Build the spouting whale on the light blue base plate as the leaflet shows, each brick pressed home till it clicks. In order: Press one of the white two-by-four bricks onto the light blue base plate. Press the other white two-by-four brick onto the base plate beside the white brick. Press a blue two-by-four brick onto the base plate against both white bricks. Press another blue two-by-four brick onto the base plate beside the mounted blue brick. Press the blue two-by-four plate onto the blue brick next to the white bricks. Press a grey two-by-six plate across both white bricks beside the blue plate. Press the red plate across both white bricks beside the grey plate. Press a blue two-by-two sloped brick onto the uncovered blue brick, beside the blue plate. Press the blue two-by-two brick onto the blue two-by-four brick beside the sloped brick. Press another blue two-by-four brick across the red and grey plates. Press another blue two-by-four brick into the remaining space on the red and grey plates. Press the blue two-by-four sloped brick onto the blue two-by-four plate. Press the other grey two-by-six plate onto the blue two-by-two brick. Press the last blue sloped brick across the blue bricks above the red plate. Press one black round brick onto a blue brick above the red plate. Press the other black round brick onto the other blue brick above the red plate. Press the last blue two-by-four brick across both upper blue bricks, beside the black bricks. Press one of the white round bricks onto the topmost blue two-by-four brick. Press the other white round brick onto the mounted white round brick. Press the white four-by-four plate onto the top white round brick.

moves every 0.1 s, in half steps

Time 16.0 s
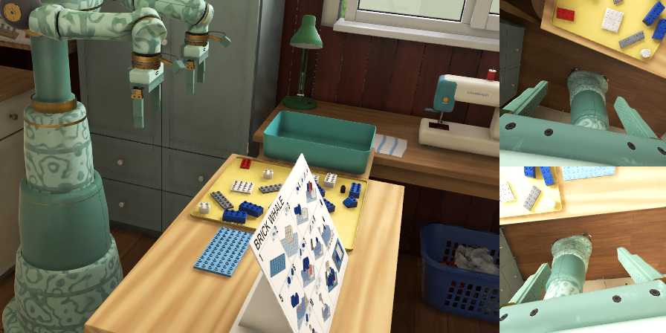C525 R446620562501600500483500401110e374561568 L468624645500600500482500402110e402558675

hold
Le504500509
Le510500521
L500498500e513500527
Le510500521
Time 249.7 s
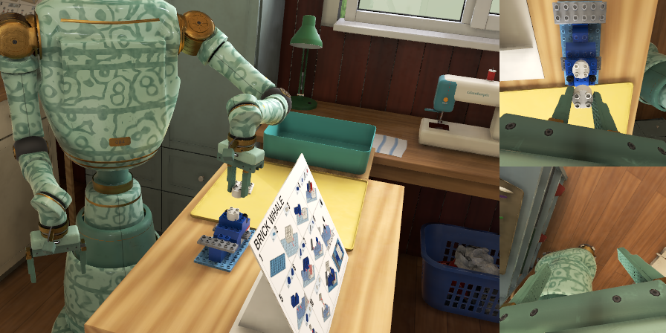C525 R393720532500600499408500461110e358662597 L503665553500600501418499557030e528625622

L484524447
L491524473
L498518490
hold
hold
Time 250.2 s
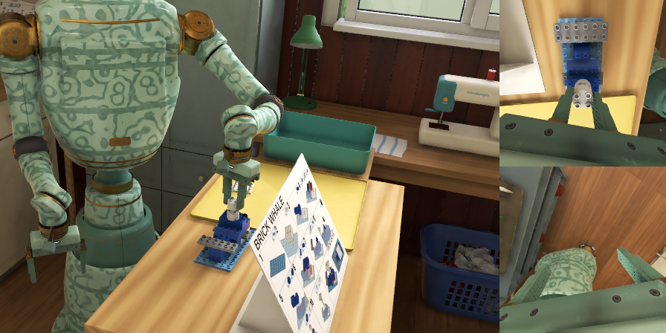C525 R393720532500600499408500461110e358662597 L502669547500600500418500558030e522629615

hold
L501506503500502500500
L500512504
L499512502
L499508502
hold
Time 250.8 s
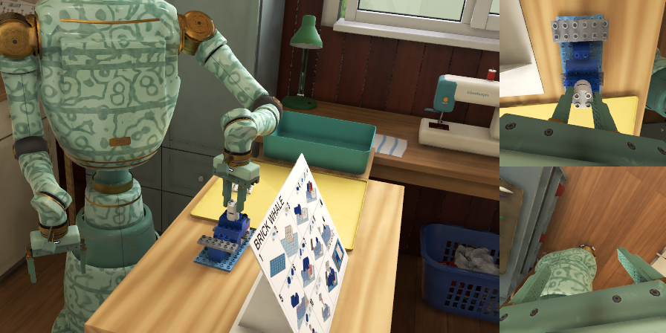C525 R393720532500600499408500461110e358662597 L502671548500600500419500558030e521630616

hold
L501510503
L501518503
L501522503
L501524503
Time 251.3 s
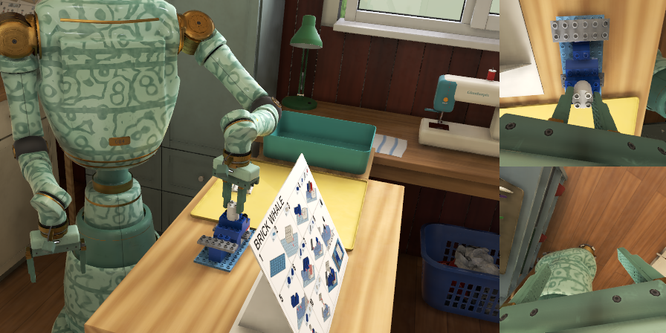C525 R392720533500600499408500461110e358662597 L502672548500600500419500558030e521631617

L501526503
hold
L501518503
L501508503
L501502503
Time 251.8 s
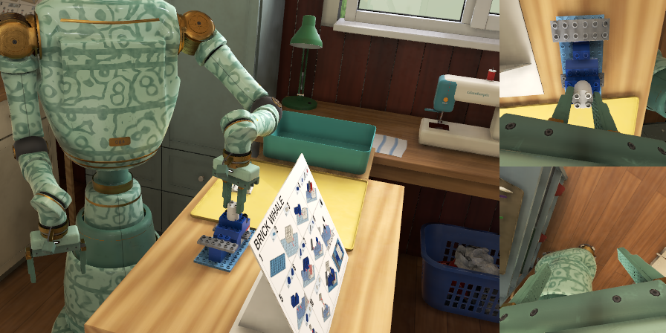C525 R393720532500600499408500461110e358662597 L502672548500600500419500558030e521631617

L501498503
L499496502
hold
hold
L500498500
hold
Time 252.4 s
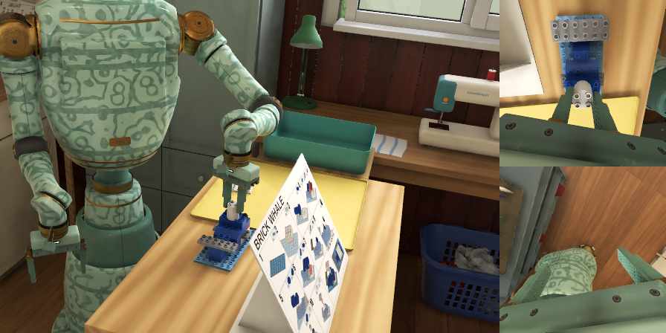C525 R393720532500600499408500461110e358662597 L502672548500600500419500558030e521630616

L500500500
L500502500500500500510
hold
L499498502
L499486502e501498498
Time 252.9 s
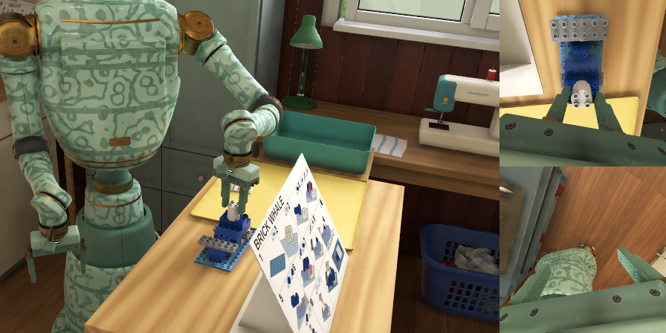C525 R393720532500600499408500461110e358662597 L502672548500600501419500558040e521630616

L503472504e508490497
L510460521e523478512
L519458543
L531470576500496500500
L539486605500490500537
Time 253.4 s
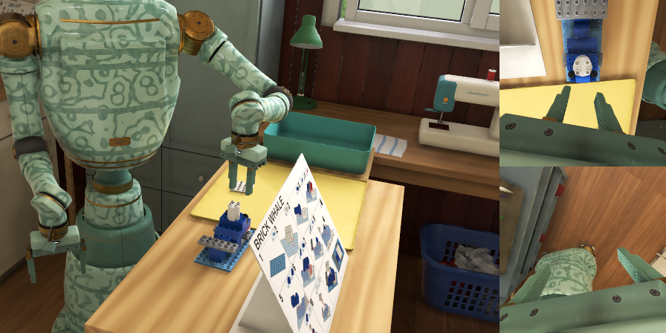C525 R393720532500600499408500461110e358662597 L507663560500600500417500556040e529625624

L539500620500486500500e543478620
L531508625502482501500e532472628
L521516624502478501500e525460629
L511522626502476501500e519440628
L502530626502474501500
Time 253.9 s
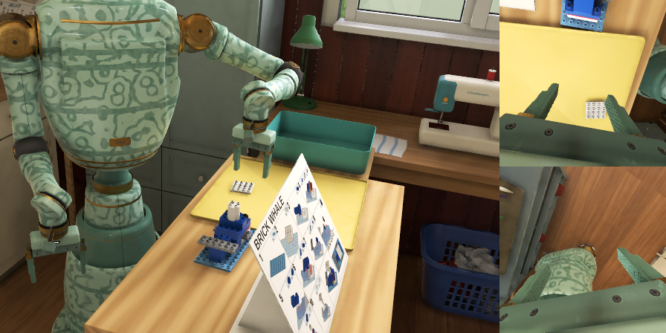C525 R393720532500600499408500461110e358662597 L513667593500600500408500539077e537615658

L496536621500474500500
L487546612500478500500
L480552598502482501500
L482554572502484501500
L488552547500488500500
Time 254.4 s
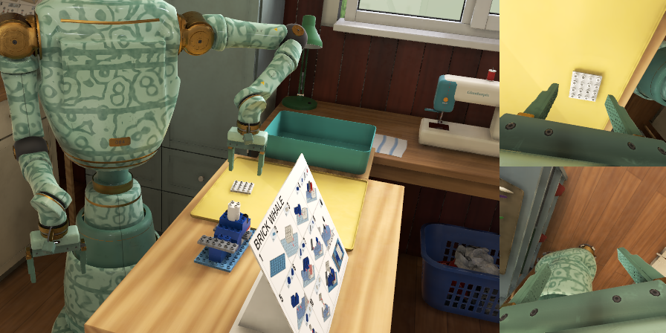C525 R393720532500600499408500461110e358662597 L509681618500600500402500522077e540588672

L492540525500492500500
L497526510
L498512504
hold
hold
hold
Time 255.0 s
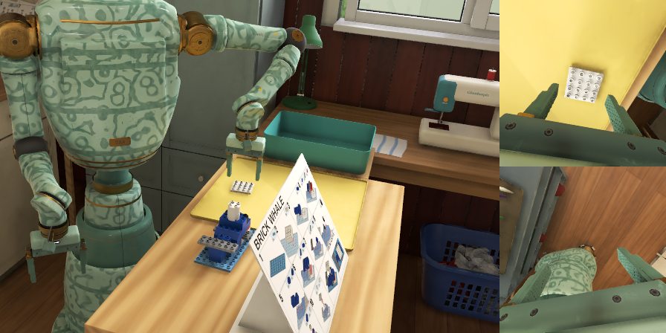C525 R393720532500600499408500461110e358662597 L508686621500600500402500519077e539592673

L501512498500498500500
L498526499
L497536501
L499538502
L500528500
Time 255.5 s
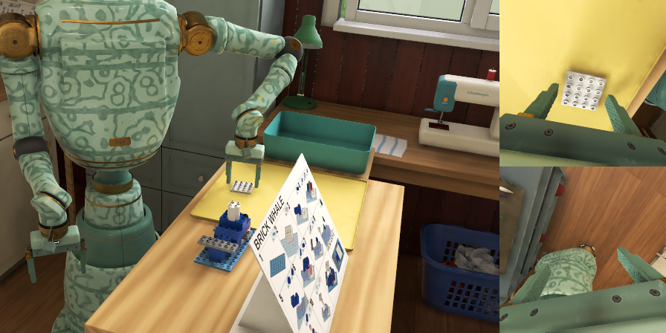C525 R393720532500600499408500461110e358662597 L508693620500600500402500519077e537600675

L500516500
hold
hold
L500498500500500500460
L500500500500500500460
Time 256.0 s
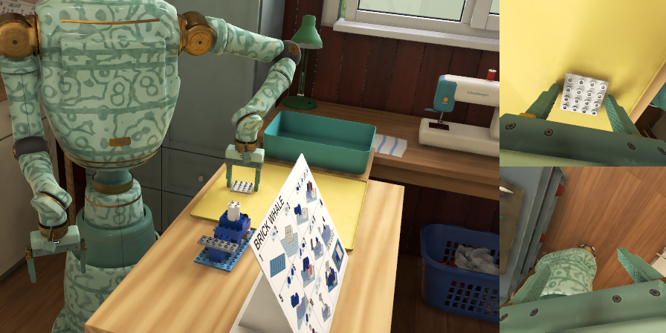C525 R393720532500600499408500461110e358662597 L508695620500600500402500519075e536602675

L500500500498500499460
L500500500500500500490
L500500500500500500490
L500500500500500500490
hold
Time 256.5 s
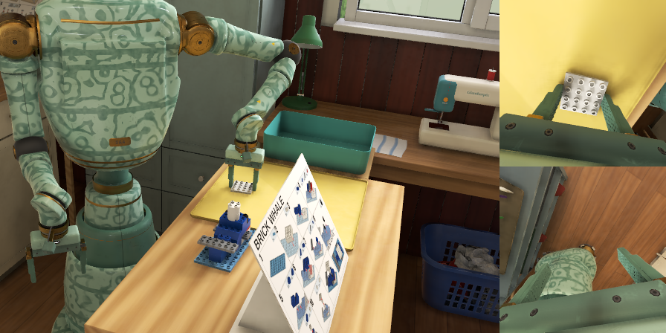C525 R393720532500600499408500461110e358662597 L508695620500600500402500519063e536602675

hold
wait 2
L500486500
L498468499
L498444495
L496428485
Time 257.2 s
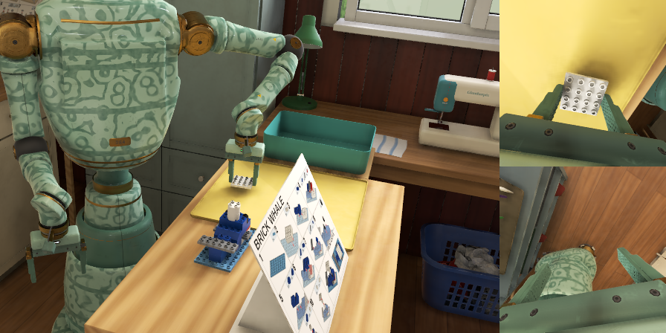C525 R393720532500600499408500461110e358662597 L508688620500600500402500519063e538596674

L494418454
L494416423500502500500
L492428400500506500500
L489442387500508500500
L487454377500510500500
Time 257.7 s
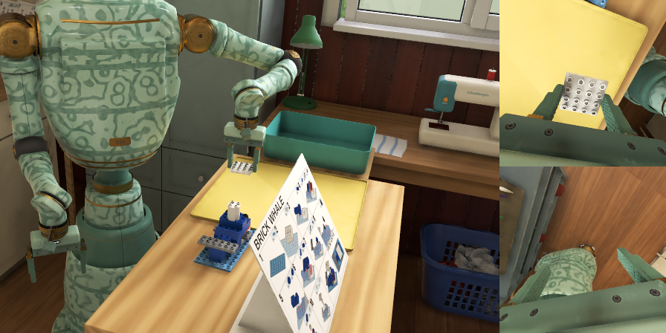C525 R393720533500600499408500461110e358662597 L506669599500600500402500522063e537612665

L487464373500510500500
L486472370500510500500
L487480373498510499500
L487488377497508501500
L487496382497508501500e456520391
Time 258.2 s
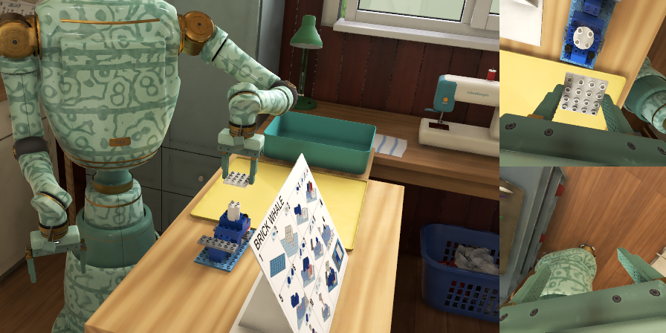C525 R393720532500600499408500461110e358662597 L504662565500600501405500530063e532623630

L489506401498506499500e453524414
L490516426498504499500
L495520457
L498518481498502499500
L500512496
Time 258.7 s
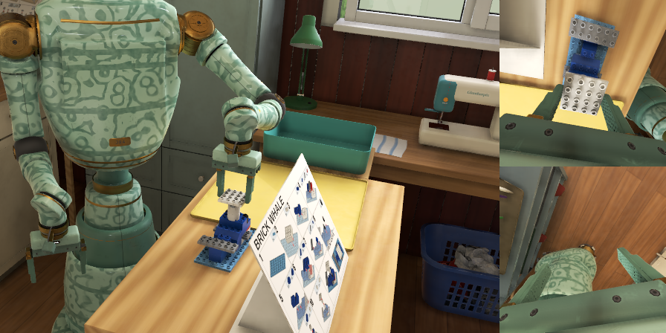C525 R393720532500600499408500461110e358662597 L502665548501600500406500534063e523628615

hold
hold
hold
L501506503
L502512501
L502512501
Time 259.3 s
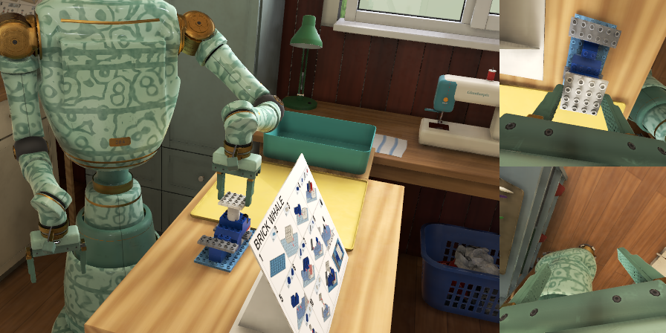C525 R393720532500600499408500461110e358662597 L502667548501600500406501534063e522629615

L500508500500502500500
hold
L499502502500500500500
hold
hold
L499510502
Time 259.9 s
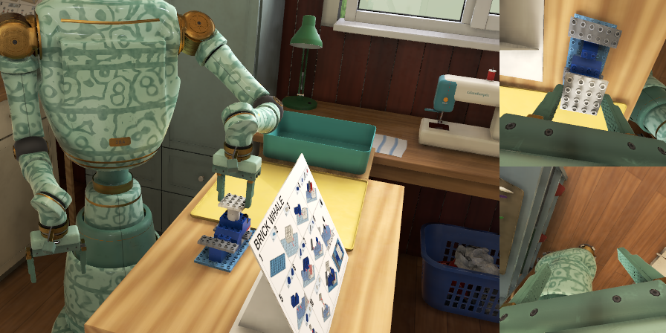C525 R393720532500600499408500461110e358662597 L502668548500600500406500535063e522629616

L499518502
L499524502
L499526502
hold
hold
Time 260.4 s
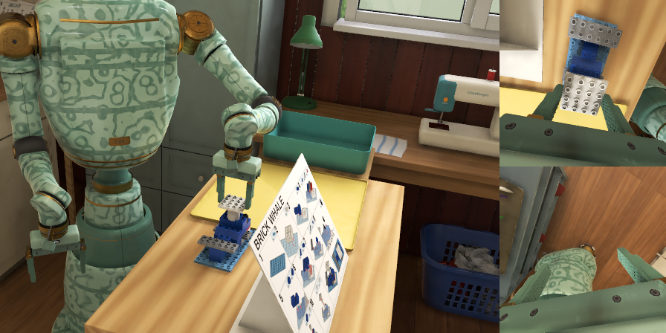C525 R392720533500600499408500461110e358662597 L502669548501600500406501535063e521630616

L499518502
L499508502
L499502502
L499498502
hold
hold
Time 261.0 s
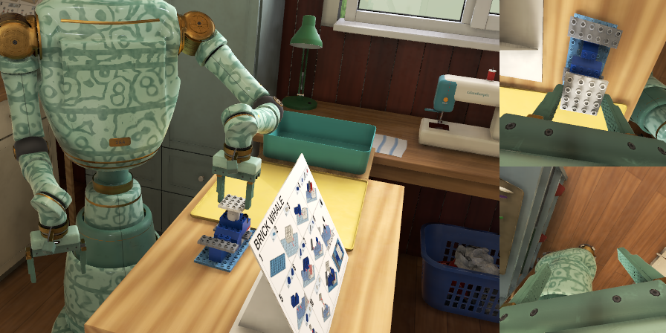C525 R393720532500600499408500461110e358662597 L502669548501600500406500535063e522630616

hold
L500500500500500500510
hold
hold
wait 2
L499488502
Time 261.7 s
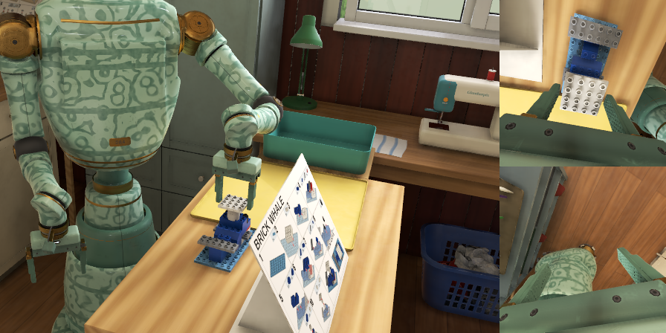C525 R393720532500600499408500461110e358662597 L502669548500600500406500535073e522630616

L499472502e507488495
L495452502e514474489
L485436504e521458486
L458432513
L429434521502500501537
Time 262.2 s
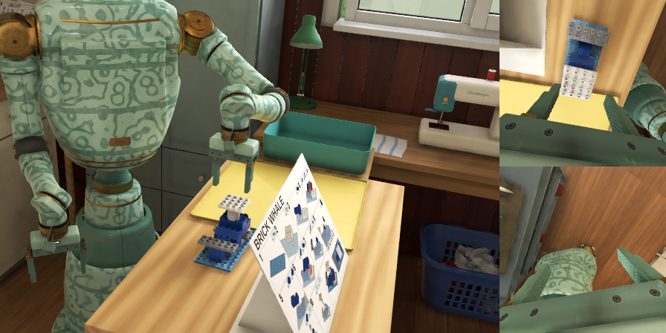C525 R393720532500600499408500461110e358662597 L498656549501600500406501535073e526621613

L412448528
L407466530
L417484528e488488470
L434494521
L457504514
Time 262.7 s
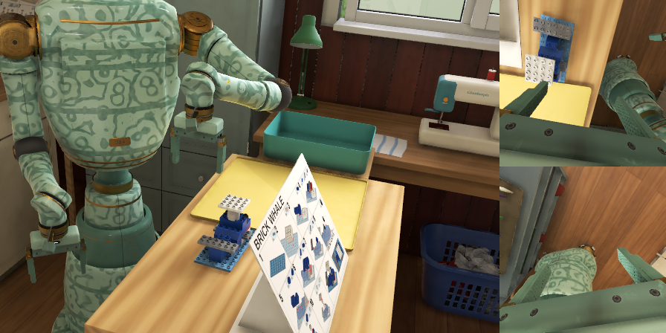C525 R393720532500600499408500461110e358663597 L478648555501600500406501535110e525614605

L477508506499500502500
L492506503
hold
hold
hold
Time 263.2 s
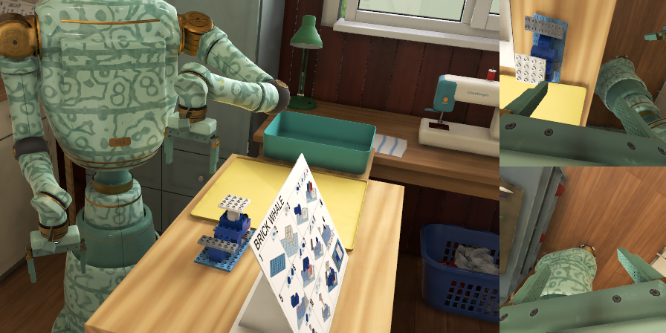C525 R393720532500600499408500461110e358663597 L473649556500600500406500535110e524615604

hold
hold
hold
hold
hold
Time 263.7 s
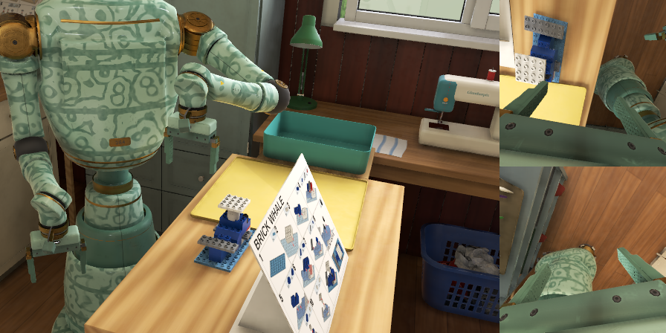C525 R393720532500600499408500461110e358663597 L473649556500600500406500535110e524615604

done
